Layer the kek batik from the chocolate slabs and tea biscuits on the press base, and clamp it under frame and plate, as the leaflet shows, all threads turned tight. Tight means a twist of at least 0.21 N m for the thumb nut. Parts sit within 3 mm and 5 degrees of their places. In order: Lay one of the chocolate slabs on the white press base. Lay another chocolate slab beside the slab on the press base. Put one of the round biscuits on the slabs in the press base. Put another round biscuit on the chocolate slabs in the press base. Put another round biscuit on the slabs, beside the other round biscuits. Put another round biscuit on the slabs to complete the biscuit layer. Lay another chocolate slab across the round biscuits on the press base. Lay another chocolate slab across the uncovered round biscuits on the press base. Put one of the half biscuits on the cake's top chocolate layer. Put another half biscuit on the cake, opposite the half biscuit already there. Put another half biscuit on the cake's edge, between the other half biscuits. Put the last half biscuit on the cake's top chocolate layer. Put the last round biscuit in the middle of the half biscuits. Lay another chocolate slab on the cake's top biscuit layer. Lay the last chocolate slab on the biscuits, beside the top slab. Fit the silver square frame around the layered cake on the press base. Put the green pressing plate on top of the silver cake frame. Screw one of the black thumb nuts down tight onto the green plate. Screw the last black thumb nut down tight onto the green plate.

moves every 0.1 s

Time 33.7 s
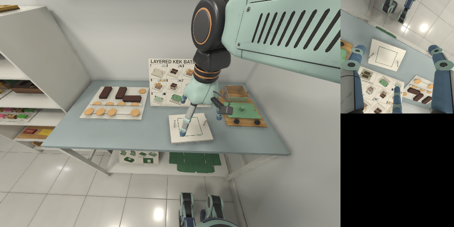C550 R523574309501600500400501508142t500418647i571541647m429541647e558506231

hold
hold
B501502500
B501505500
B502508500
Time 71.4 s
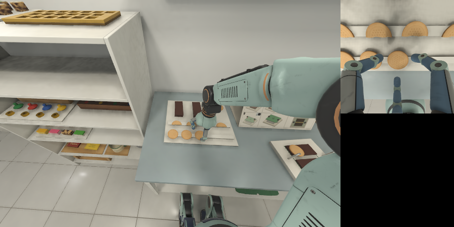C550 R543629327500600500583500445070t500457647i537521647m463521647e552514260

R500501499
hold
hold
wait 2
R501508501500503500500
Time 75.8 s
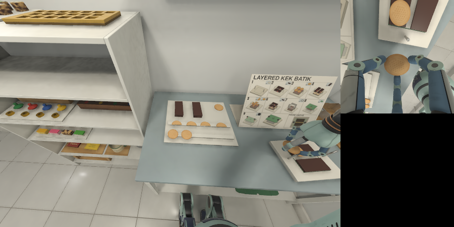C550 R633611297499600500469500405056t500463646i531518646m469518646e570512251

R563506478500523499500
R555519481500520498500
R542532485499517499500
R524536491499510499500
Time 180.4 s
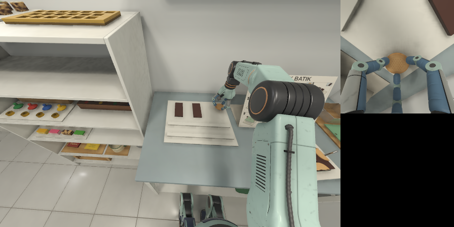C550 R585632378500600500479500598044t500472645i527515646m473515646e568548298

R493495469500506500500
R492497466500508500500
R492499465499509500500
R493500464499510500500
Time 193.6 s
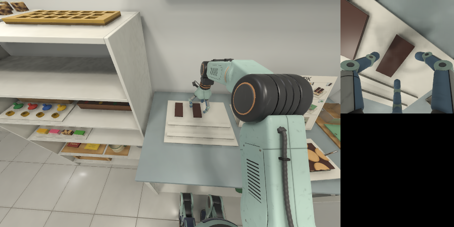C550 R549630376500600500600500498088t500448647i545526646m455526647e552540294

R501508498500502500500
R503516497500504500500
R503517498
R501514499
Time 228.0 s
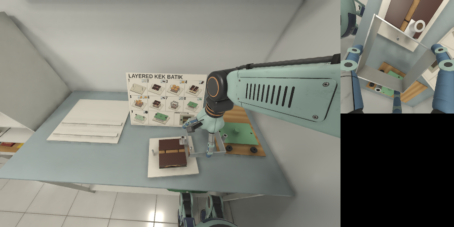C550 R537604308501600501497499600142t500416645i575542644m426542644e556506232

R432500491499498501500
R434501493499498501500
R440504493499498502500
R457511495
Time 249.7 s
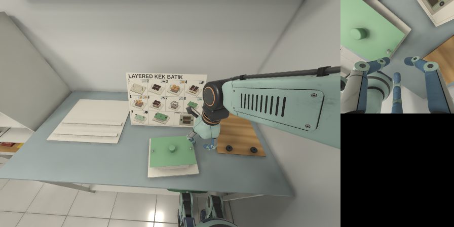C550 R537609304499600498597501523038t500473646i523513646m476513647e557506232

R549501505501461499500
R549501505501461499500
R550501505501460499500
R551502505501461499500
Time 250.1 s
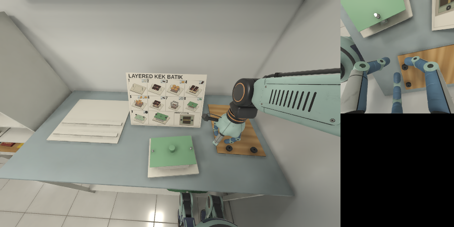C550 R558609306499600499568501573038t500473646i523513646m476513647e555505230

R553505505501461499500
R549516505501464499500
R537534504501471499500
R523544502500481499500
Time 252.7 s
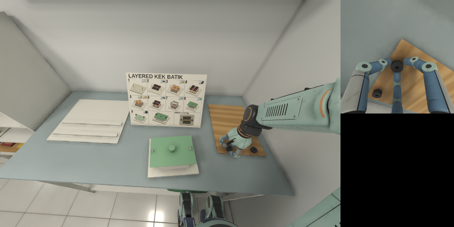C550 R577636307500600500505500600031t500477646i521512647m480512647e559511252

Rt500505500i495497500m504497500
Rt500505500i495497500m504497500
Rt500502500i495497500m505497500
Rt500502499i497498498m504498498
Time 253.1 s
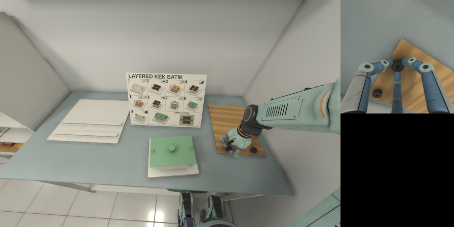C550 R577636307500600500505500600025t500480647i518510648m482511648e558510252

Rt500506497i492496495m508495495
Rt500510495i488493493m512493493
Ri488493494m512493494
hold
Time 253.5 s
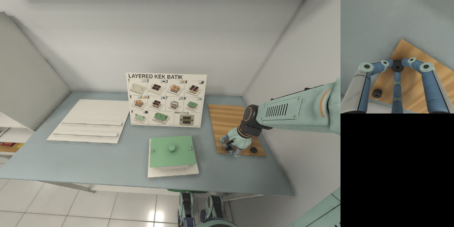C550 R577636307500600500505500600023t500481646i517509646m483510646e559511252

Ri488494494m512492494
hold
hold
R500490500
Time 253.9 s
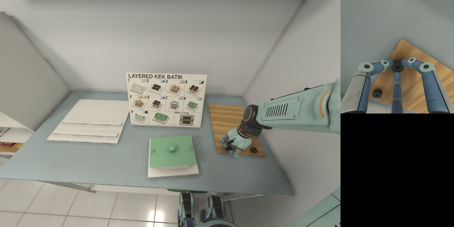C550 R577636307500600500505500600023t500481646i517509646m483510646e558510252

R500478500
R500465500500498500500
R500458500500494500500
R498461500500482500500
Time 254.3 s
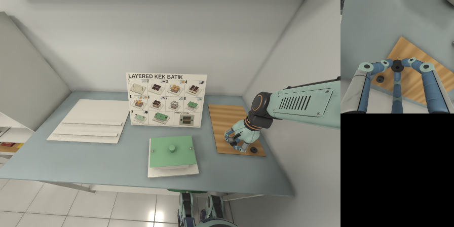C550 R577620307500600501498499600023t500481646i517509646m482510646e556507242

R496470500500470500500
R491476500499463500500
R487480499499462500500
R483484499500462500500
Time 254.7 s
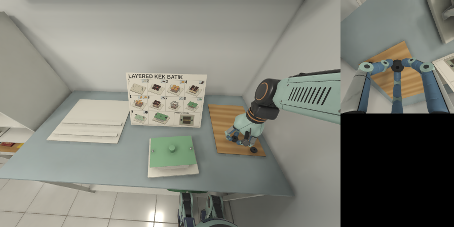C550 R572610307500600500447500585023t500481646i517509646m482510646e554506235

R480490498500462501500
R478494498500461501500
R478497497500462500500i488495495
R479499497500463500500
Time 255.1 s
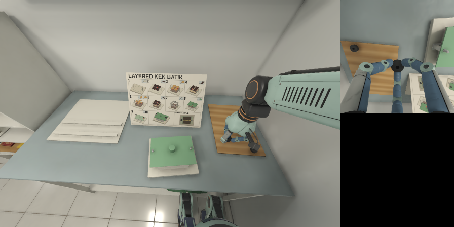C550 R563608306500600500409500542023t500481646i517510646m482510646e554505230

R479500498500462500500
R479500498500462501500
R479500498500462501500
R479500498500463500500
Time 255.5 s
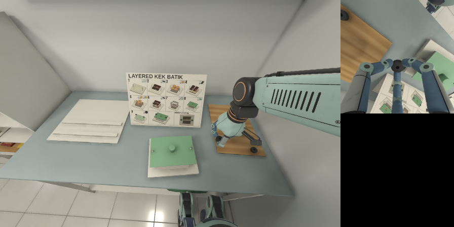C550 R554608305500600500401500486023t500481646i517510646m482510646e555505229

R479500498500462500500
R479500498500462501500
R479500497500462501500
R479500497500463501500
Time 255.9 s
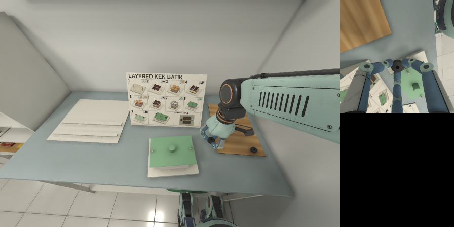C550 R546608304500600500420500440023t500481646i517510646m482510646e556505229

R478500498500463500500
R477500498500462500500
R477501497500462501500
R476501497500462501500
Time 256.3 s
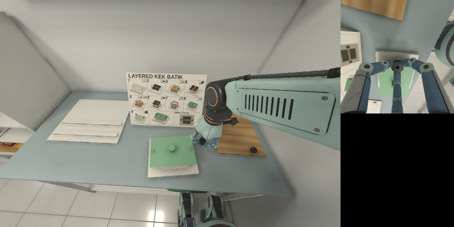C550 R536608303501600500465500406023t500481646i517510646m482510646e557505230

R476502497500463501500
R478507498500464501500
R482510498500468501500
R490508499500481500500
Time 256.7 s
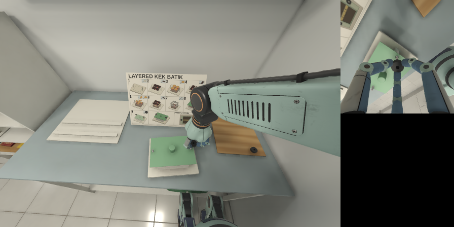C550 R527611302501600500517500401023t500481646i517510646m482510646e557506234

hold
R500500500
R500499500500501501500
R500500500
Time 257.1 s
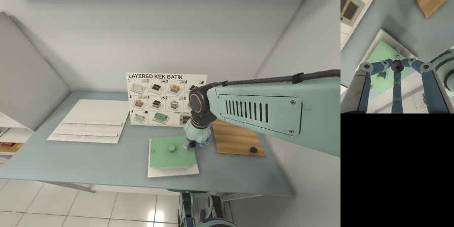C550 R526611302500600500522500403023t500481646i517510646m482510646e556506234

hold
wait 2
R500501500
R501503500
R501505500
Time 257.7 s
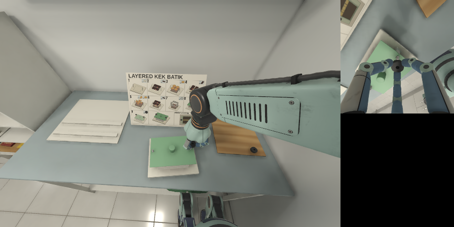C550 R526612302500600500522500402023t500481646i517510646m482510646e556506234

R501506500
R501506500
R500506500
R500506500
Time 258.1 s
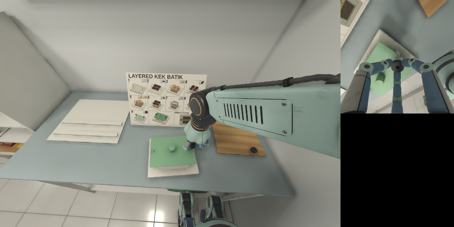C550 R526615302500600500522500402023t500481646i517510646m482510646e556506236

R500505499
R500505500
R500506500
R500506500
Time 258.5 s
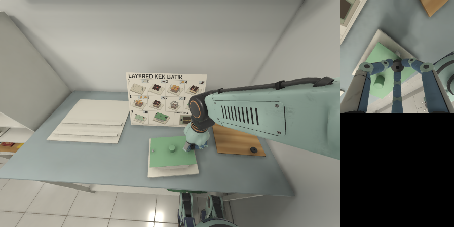C550 R526617302500600500522500402023t500481646i517510646m482510646e555506237

R500505500
R500500500
hold
hold
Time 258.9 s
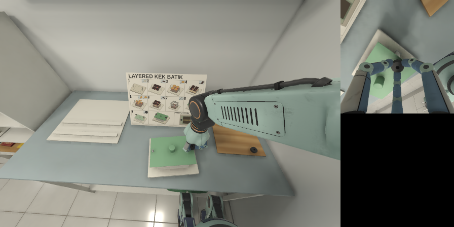C550 R526618302500600500522500402023t500481646i517510646m482510646e555506237

hold
hold
Ri489494495
R501498500
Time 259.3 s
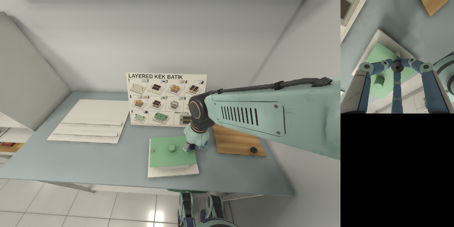C550 R526618302500600500522500402023t500481646i517510646m482510646e555506237

R501492500
R500487500
R500485500
R500486500
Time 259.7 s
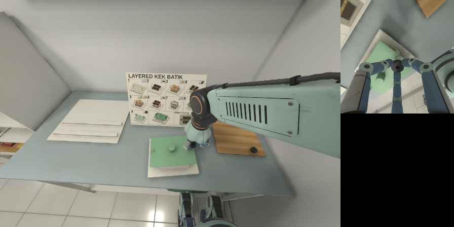C550 R527613302500600500522500402023t500481646i517510646m482510646e556506234

R500492500
R500497500m513493493
hold
hold
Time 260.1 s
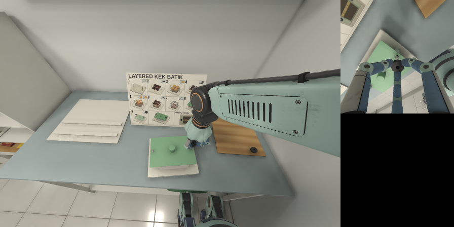C550 R527611302500600500522500402023t500481646i517510646m483510646e557506233

hold
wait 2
R500502500
R499504500
R499505500
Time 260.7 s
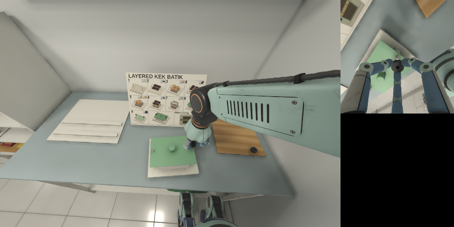C550 R526612302500600500522500402023t500481646i517510646m483510646e557506234

R500506500
R500506500
R500505500
R500505500
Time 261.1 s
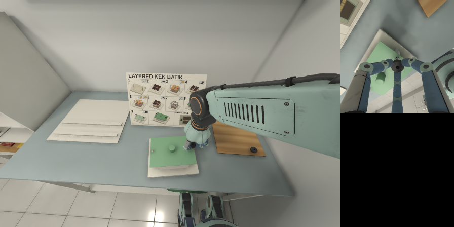C550 R526614302500600500522500402023t500481646i517510646m483510646e556506235

R500506500
R500506500
R500506500
R500506500
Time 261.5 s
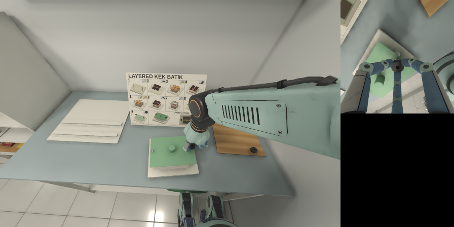C550 R526617302500600500522500402023t500481646i517510646m483510646e555506237

R500506500
R500505500
R500505500
R500506500
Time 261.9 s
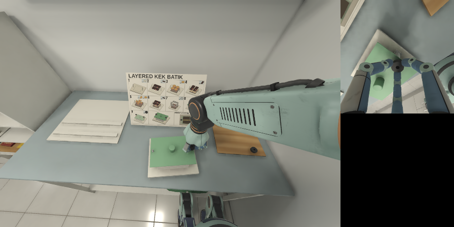C550 R526619302500600500522500402023t500481646i517510646m483510646e555507238

R500506500
hold
R500500500m512491494
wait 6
R501500500500515500500
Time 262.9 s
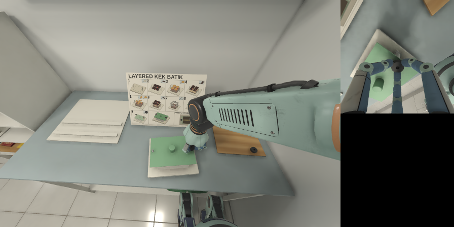C550 R526620302500600500522500402023t500481646i517510646m482510646e555507239

R501501500500536500500
R501501501500549500500
R501501501500552500500
R501501500500552500500
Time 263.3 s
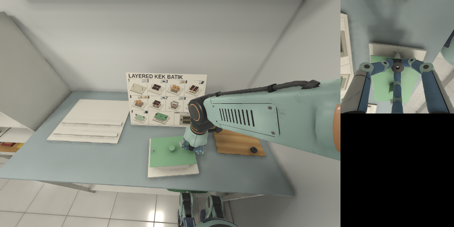C550 R526620302500600500469500405023t500481646i517510646m482511646e555507238

R501500500499552500500
R501501500499553500500
R500501501500553499500
R500500500500552499500
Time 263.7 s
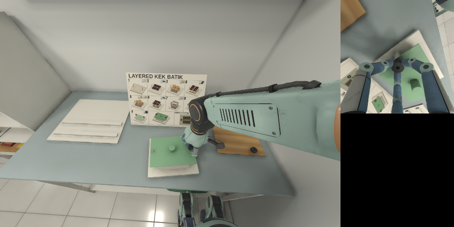C550 R527620302500600500407500464023t500482645i517510646m483511646e555507238

R501501500500552500500t499507497i488495494m513490493
R501501500500553500500
R501501500499553500500
R500501500499552500500
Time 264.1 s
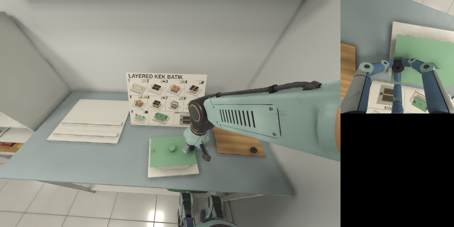C550 R527620302500600500405500531023t500481645i518510646m483511646e555507238

R500500500500552500500
R500501500500552500500
R500501500500552500500
R500501501500552500500
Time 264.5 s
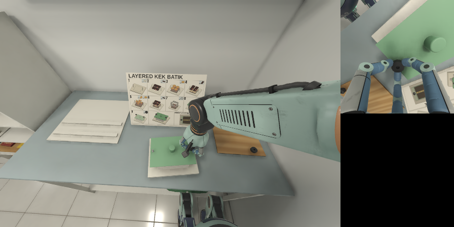C550 R526620302500600500454500589023t500481646i518509646m483511646e555507238

R500501501500552500500i487497495
R500500500499552500500
R500501500499552500500
R500501501500552500500m511491494
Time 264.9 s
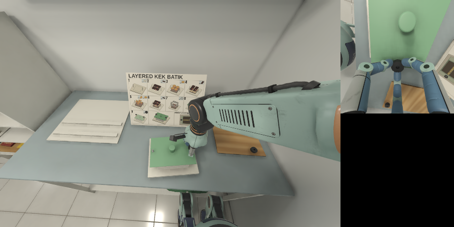C550 R526620302500600500539500592023t500481646i518509646m483510646e555507238

R500501501500553499500
R501501500500552500500
R501500500500552500500
R500500500500553500500
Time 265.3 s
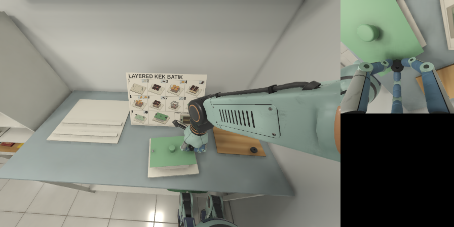C550 R526620302500600500592500538023t500480646i517509646m483509646e555507238

R500501501500552500500
R501501501500551500500
R500501501499552499500
R500501501499553499500
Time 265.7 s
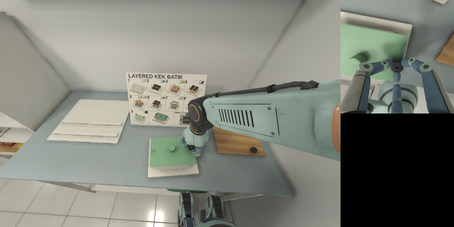C550 R526620302500600500593500462023t500480646i517509646m482509646e555507239

R501501501500552500500
R501501500500537500500
R500501500500516500500
hold
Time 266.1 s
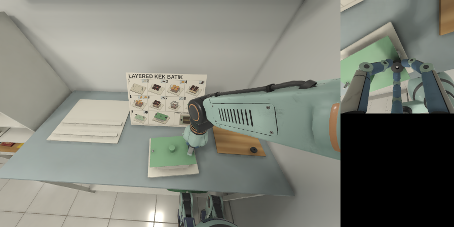C550 R526620302500600500561500421023t500481646i516510646m482509646e555507239

hold
R500501500500497500500t500506498i493498497m509495496
R500501500500490500500t500501499i498499499m502499499
R500501500500472500500t500498500i501501500m499501500
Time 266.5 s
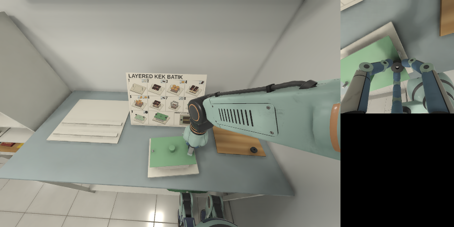C550 R526620302500600500563500422024t500480646i516510646m481510646e555507239

R500501500500454500500t500497500i503501500m498502500
R501501500501445500500
R501500500501444500500
R500499499500444500500
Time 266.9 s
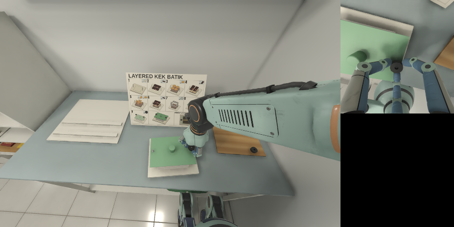C550 R526621302500600501599500488030t500477646i519511646m479511646e555507239

R500500499500444500500t500499500i501501500
R500500500500445501500
R500500500500445501500i501501500
R500500500500444500500i501500500m499501500
